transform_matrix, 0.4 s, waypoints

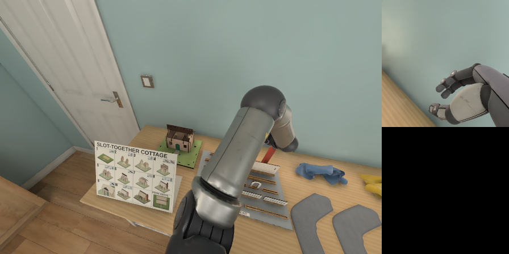R -85 -628 246, 41 -26 -87, 22 -90 37, 18, tips 12 24 105, 20 54 105, 5 55 106, -8 34 55. Base. Head -75 40. Camera 71 -85 716, 20 -74 -64, -96 -27 0
matrix: 0.884 0.219 0.412 -0.085 0.346 -0.901 -0.262 -0.628 0.314 0.374 -0.872 0.246; gripper: 0.018; thumb: 0.012 0.024 0.105; index: 0.020 0.054 0.105; middle: 0.005 0.055 0.106; ring: -0.008 0.034 0.055
base: 0.000 0.000 0.000
head: -1.301 0.698

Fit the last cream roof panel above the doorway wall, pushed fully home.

matrix: 0.998 0.039 0.054 -0.192 0.042 -0.998 -0.057 -0.595 0.051 0.059 -0.997 0.182; gripper: 0.017; thumb: 0.012 0.024 0.104; index: 0.020 0.054 0.106; middle: 0.005 0.055 0.105
head: -1.299 0.699
